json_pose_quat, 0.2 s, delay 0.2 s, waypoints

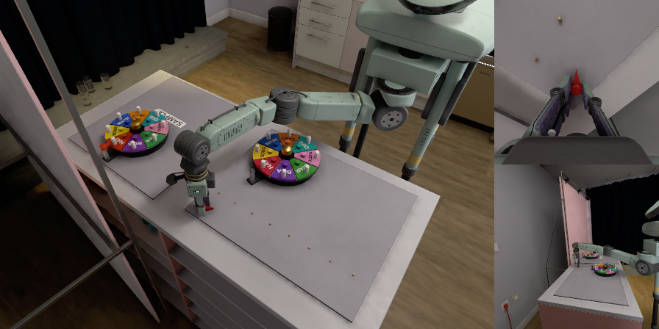R 832 -299 30, 1 0 -100, 77 63 0, 18. Base. Camera 1236 188 855, -55 -42 -72, -60 80 -1
{"arm": {"position": [0.832, -0.299, 0.030], "rotation": [0.003, 0.429, 0.903, 0.001], "gripper": 0.018}, "base": [0.000, 0.000, 0.000]}

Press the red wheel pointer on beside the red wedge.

{"arm": {"position": [0.791, -0.287, 0.068], "rotation": [0.000, 0.367, 0.930, 0.002], "gripper": 0.000}}
